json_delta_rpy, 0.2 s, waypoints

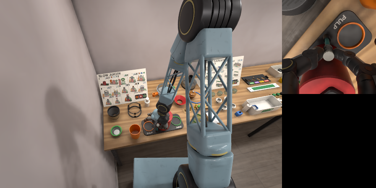R 457 76 121, 3 4 -100, 62 78 5, 13, tips 0 -21 175, 30 94 177, 0 16 178, -30 101 174. Base. Camera 18 203 985, 65 0 -76, -1 -100 0

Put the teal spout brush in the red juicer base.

{"arm": {"position": {"x": 0.1, "y": 0.2, "z": -1.1}, "grip": 0.00, "thumb": {"thumb_x": 0.0, "thumb_y": 1.0, "thumb_z": -0.5}, "index": {"index_x": 0.0, "index_y": -0.1, "index_z": 0.1}, "middle": {"middle_x": 0.0, "middle_y": -1.5, "middle_z": -0.5}, "ring": {"ring_x": 0.0, "ring_y": 1.6, "ring_z": -0.5}}, "base": {"forward": 0.2, "left": 0.0, "turn_left": 0.0}}
